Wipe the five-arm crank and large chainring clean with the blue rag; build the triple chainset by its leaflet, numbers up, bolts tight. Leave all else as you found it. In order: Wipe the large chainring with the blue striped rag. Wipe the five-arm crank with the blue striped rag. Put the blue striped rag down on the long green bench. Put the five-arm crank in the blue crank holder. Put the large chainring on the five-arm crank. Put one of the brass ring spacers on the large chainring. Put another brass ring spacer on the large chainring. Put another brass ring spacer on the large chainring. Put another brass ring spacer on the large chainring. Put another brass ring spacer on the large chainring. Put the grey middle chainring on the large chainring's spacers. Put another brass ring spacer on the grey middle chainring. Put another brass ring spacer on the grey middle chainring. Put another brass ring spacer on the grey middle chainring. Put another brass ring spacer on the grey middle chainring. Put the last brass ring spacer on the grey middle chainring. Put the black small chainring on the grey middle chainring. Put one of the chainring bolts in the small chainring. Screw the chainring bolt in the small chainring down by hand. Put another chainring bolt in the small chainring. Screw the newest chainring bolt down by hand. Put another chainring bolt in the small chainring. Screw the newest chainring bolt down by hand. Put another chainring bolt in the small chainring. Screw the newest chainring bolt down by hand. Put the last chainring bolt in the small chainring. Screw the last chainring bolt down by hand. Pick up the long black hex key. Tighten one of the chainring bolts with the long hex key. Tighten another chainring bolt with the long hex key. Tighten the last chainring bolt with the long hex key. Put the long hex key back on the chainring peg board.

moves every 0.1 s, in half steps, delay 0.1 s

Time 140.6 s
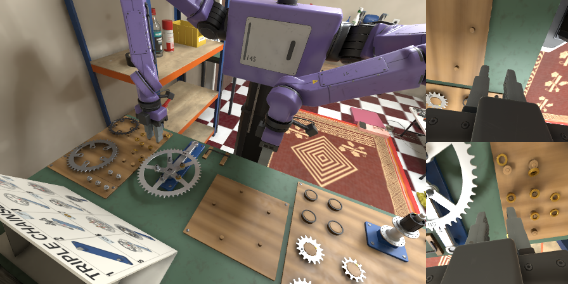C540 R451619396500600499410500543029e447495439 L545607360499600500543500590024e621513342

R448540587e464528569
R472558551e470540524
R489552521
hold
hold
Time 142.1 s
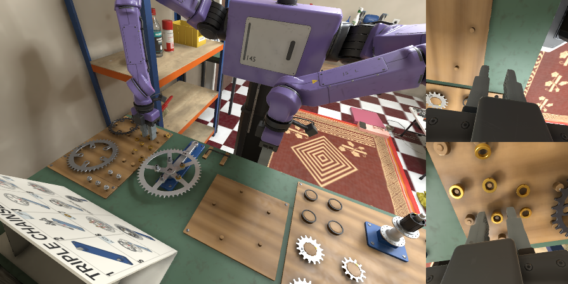C540 R442633410500600500410500543029e441501445 L545607360500600500543500590024e621513342

hold
R503502499
R503498499
R503480499
R504456495e494484550
R511436479e500474552
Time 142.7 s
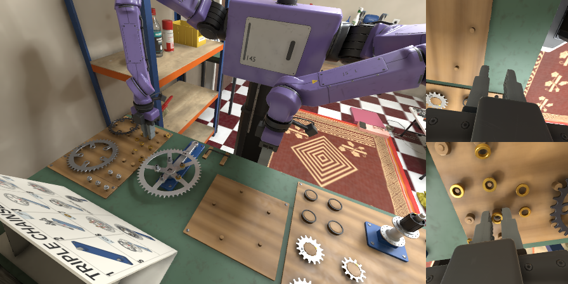C540 R442631410500600500410500543016e441501446 L545607360500600500543500590024e621513342

R522430457e504476536
R536446420e509492489
R549470386500500500500e512508446
R559492362e514526417
R562500355e517536409
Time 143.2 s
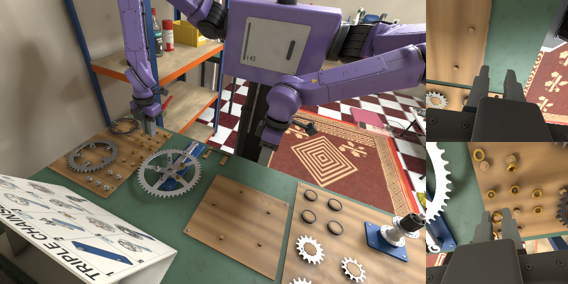C540 R448619396500600501410499543016e445495445 L545607360500600500543500590024e621513342

R563502353e520542413
R561502356e524546417
R561502363e528548423
R556502369e529548432
R547504390e525544446
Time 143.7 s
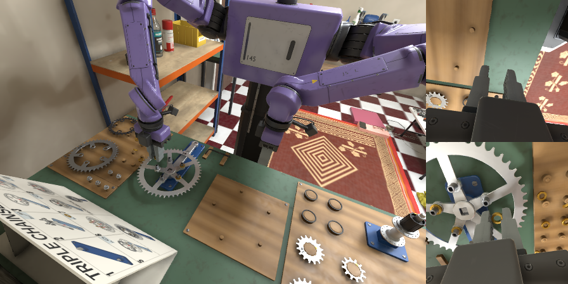C540 R461620366500600501410500543016e453502423 L545607360500600500543500590024e621513342

R535506413e517540460
R522508448
hold
R503502493
hold
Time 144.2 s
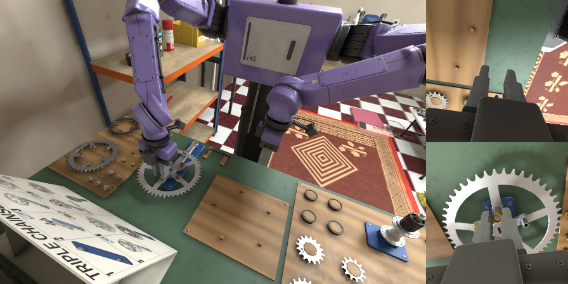C540 R467620352500600500410500543016e459509412 L545607360500600500543500590024e621513342

hold
R501502498
hold
R500502500
hold
R500502500
hold
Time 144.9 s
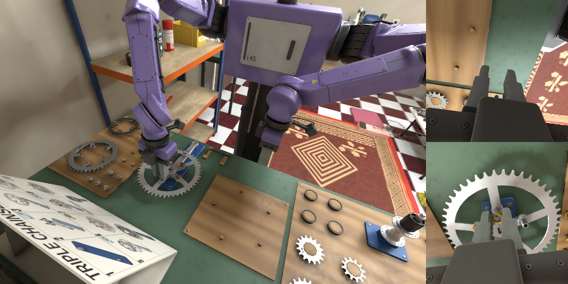C540 R466620352500600500410500543016e459509412 L545607360500600500543500590024e621513342

hold
Re495496507
Re517482496
Re536472487
Re546470483
Re546474483
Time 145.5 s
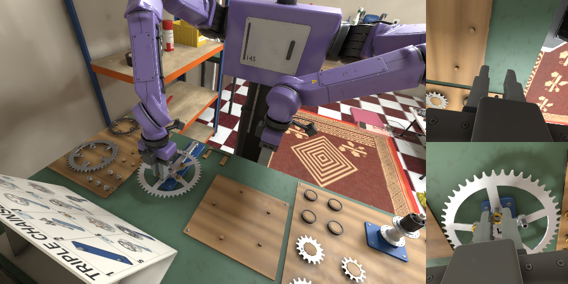C540 R466620352500600500410500543016e463507411 L545607360500600500543500591024e621513342

Re546478483
Re539484486
hold
hold
hold
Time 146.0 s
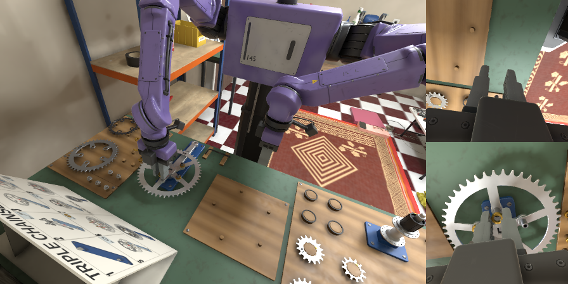C540 R466620352500600500410500543016e476502406 L545607360500600500543500590024e621513342

hold
R503508499
R503516499
R503522499
R503524499
R503522499
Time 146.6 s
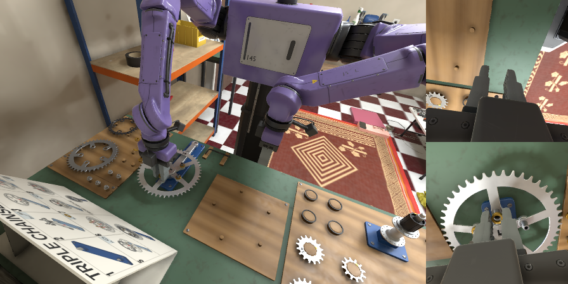C540 R466622352500600500410500543016e476503405 L545607360500600500543500590024e621513342

R503520499
hold
R502508501500500500510
R501502498500500500509
hold
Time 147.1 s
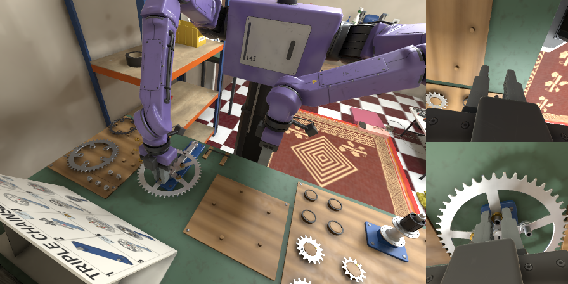C540 R467626352500600500410500543018e476505404 L545607360500600500543500590024e621513342

R501502498
R502498501
R496480509
R487462525
R470462561
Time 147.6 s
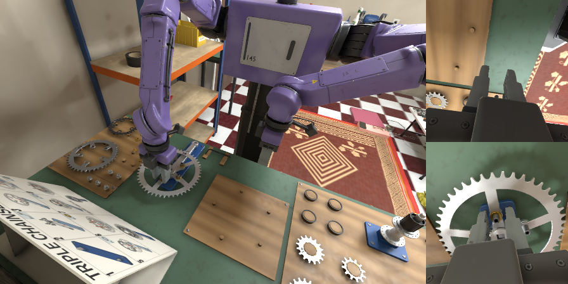C540 R466624353500600500410500543025e476505404 L545607360500600500543500590024e621513342

R453476595500500500504
R439492624
R432500634
R430502640
R430502640502500501500
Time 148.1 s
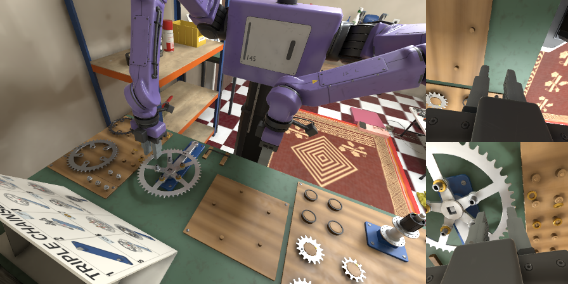C540 R454620375500600499410500543029e469493415 L545607360500600500543500590024e621513342

R429502641
R429502641
R430506640
R435514631
R451538599
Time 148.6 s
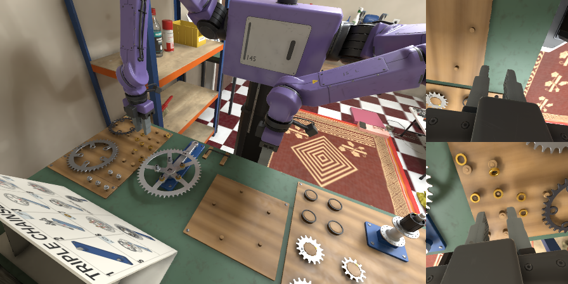C540 R439620406500600499410500543029e458487432 L545607360500600500543500590024e621513342

R472558560
R487552525
hold
hold
hold
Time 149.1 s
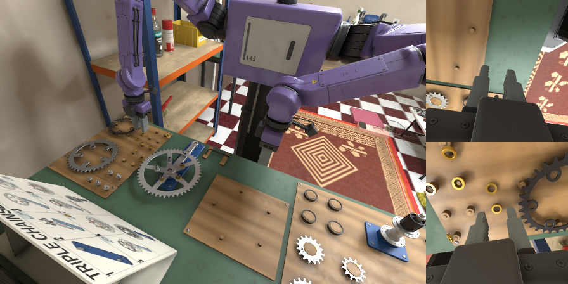C540 R433628416500600500410500543029e451492436 L545607360500600500543500591024e621513342

hold
hold
hold
hold
R504500495
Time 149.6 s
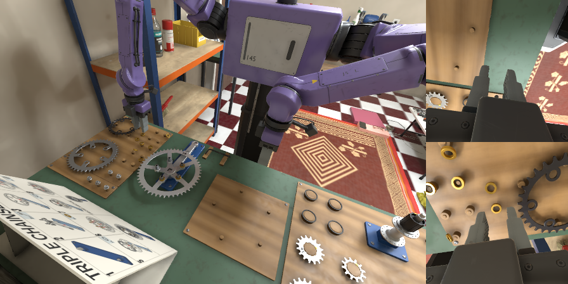C540 R433628416500600500410500543029e451492436 L545607360500600500543500590024e621513342

hold
hold
hold
R503514499
R504528500
R504534500
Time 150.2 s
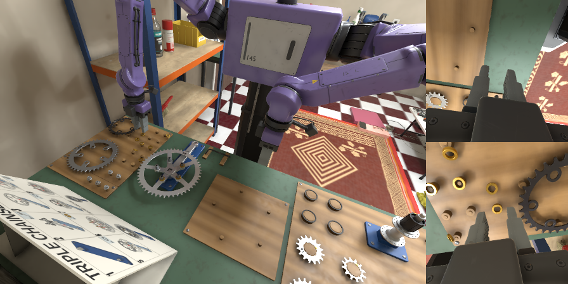C540 R433628416500600500410500543029e451492435 L545607360500600500543500590024e621513342

R504532500
R503524499
R503520499
R503512499
R503506499500500500471
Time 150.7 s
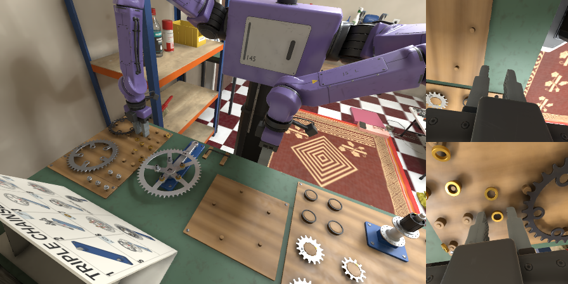C540 R433635416500600500410500543029e450497432 L545607360500600500543500590024e621513342

hold
hold
hold
R503498497
R503480497
R503456497
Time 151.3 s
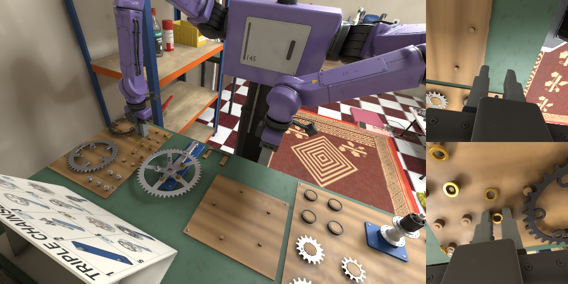C540 R433635416500600500410500543016e449498432 L545607360500600500543500590024e621513342

R507428488
R518416473
R536432437e520464519
R553458401e523488482
R566484371e523512451
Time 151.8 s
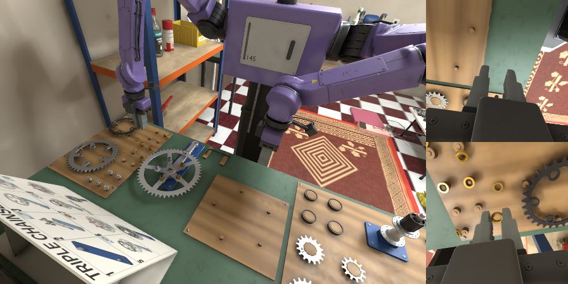C540 R435622413500600500410500543016e455488436 L545607360500600500543500590024e621513342

R571496363
R572500361
R573500364
R571500369
R565500378
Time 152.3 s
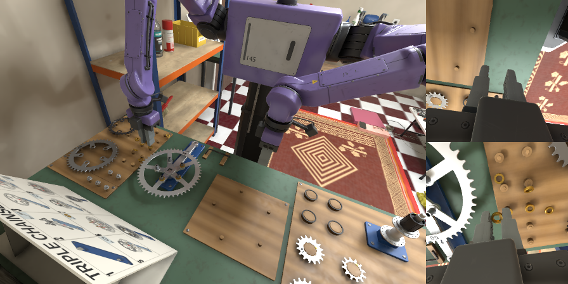C540 R449620385500600501410499543016e465490421 L545607360500600500543500590024e621513342

R555504397
R543506418
R527506451
hold
hold
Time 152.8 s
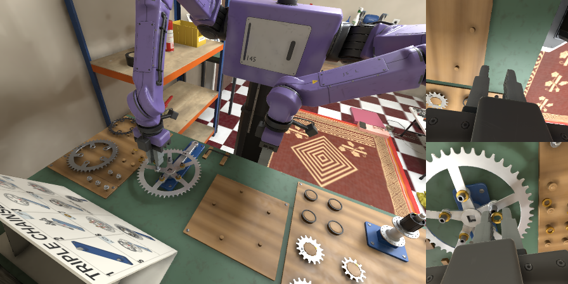C540 R460620364500600501410500543016e473497410 L545607360500600500543500590024e621513342

hold
hold
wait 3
R502502501
hold
hold
